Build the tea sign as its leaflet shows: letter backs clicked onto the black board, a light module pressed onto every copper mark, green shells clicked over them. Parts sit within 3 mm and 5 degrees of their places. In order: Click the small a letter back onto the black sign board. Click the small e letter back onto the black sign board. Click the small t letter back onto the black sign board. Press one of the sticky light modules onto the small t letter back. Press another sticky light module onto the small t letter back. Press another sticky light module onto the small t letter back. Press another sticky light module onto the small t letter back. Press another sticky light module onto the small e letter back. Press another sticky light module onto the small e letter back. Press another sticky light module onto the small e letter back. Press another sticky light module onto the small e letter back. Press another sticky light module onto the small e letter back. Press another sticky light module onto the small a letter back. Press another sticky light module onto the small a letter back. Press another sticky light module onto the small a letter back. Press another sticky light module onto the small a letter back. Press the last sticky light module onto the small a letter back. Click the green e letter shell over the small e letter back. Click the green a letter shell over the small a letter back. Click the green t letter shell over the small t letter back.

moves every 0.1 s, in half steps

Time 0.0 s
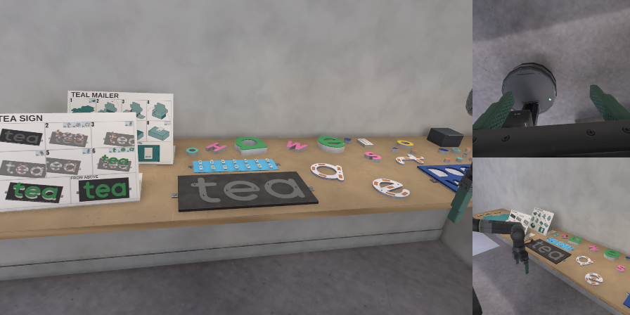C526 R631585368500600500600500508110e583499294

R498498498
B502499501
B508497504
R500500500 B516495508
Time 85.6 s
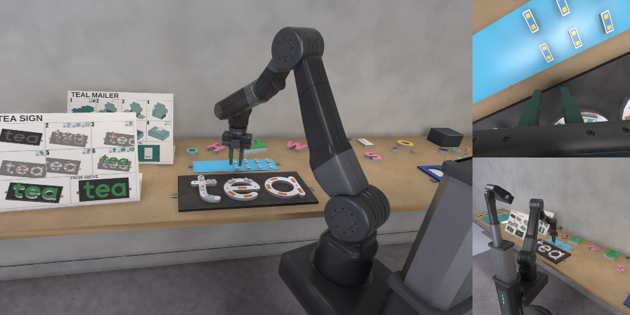C526 R511635511500600500599500488027e543518447

R511504561502450500500
R508502542502464500500
R505500527502476500500
R501500514500488500500
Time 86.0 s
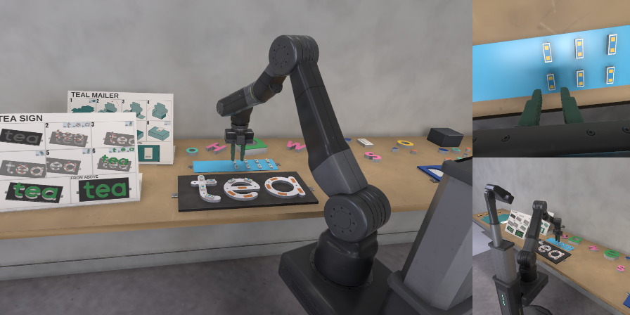C526 R512636522500600500599500517027e542522453

hold
hold
R502498498
R502500498
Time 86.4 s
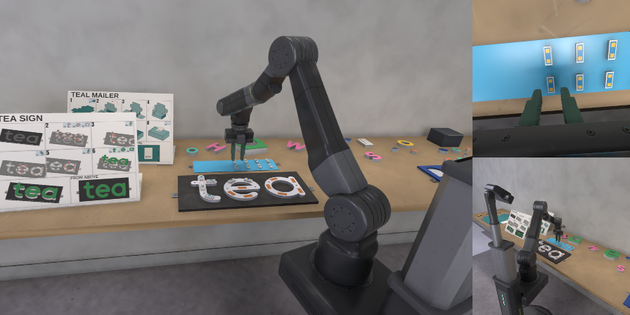C526 R512636522500600500598500519027e542522454

R500516500
R500534500
R500540500
R502534498502500500473
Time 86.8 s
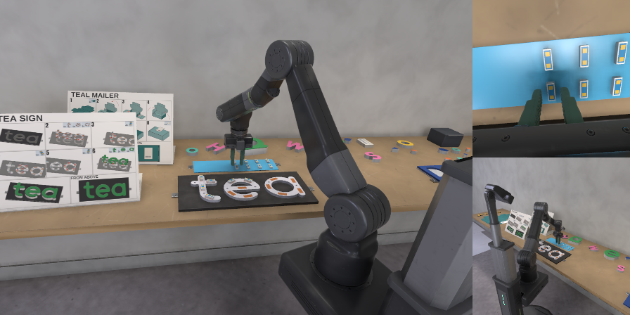C526 R512642523500600500598500519027e541525456

R503522496
R500510498
hold
hold
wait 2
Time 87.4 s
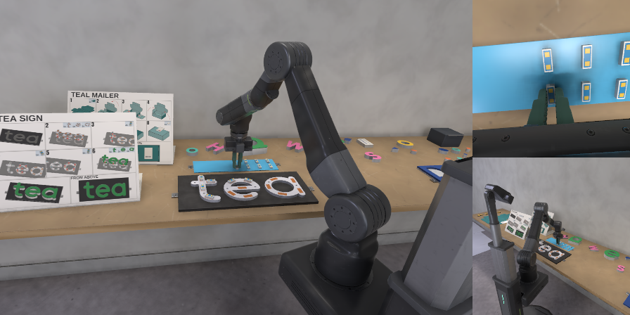C526 R512645523500600500598500519011e540526457

R502484498
R503466496500498500500
R503444482500484500500
R505438464500466500500
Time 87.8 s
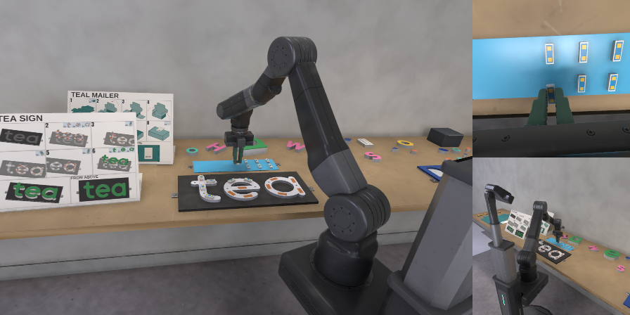C526 R512638521500600500597500523011e542523454

R508456436500440500500
R510480412498416500500
R513494401498404500500
R513498399500404500500
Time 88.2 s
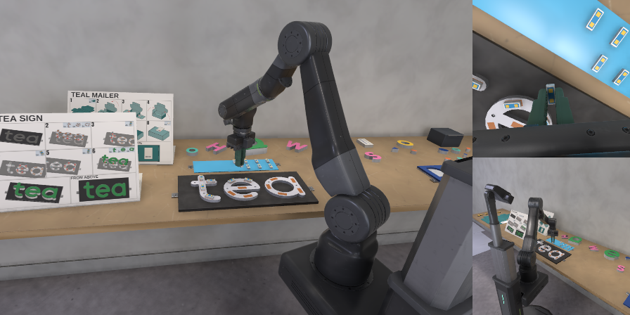C526 R514632504500600500569500572011e546513442

R513498401500404500500
R512498405498406500500
R512498417498418500500
R509498430498432500500
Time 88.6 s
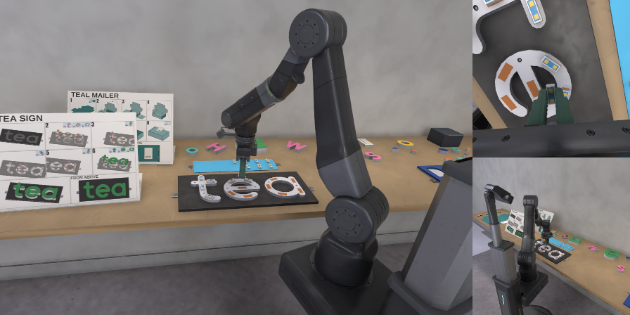C526 R516632484500600500509500600011e550507430

R508498449500450500500
R504498466500468500500
R503500482500484502500
hold
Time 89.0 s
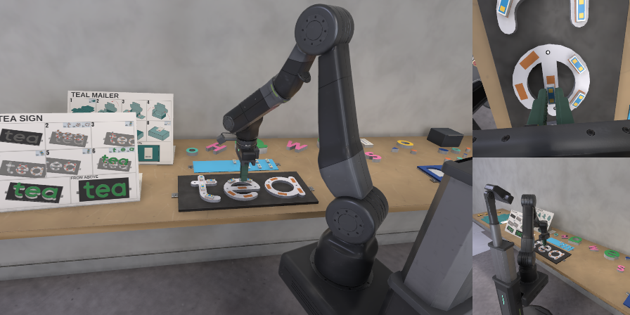C526 R517632476500600501482499598011e552505425

hold
hold
hold
R500514500
R500528500
